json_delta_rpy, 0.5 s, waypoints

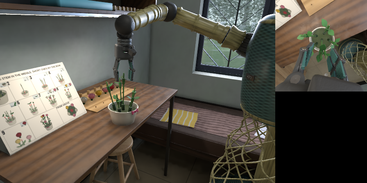R 797 -63 235, 2 -2 -100, -98 -19 -2, 55. Camera 839 855 493, -11 -93 -34, -99 11 2

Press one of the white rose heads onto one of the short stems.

{"arm": {"position": {"x": 15.3, "y": -17.7, "z": 78.0}, "rotation": {"roll": 0.0, "pitch": 0.0, "yaw": 4.7}}}
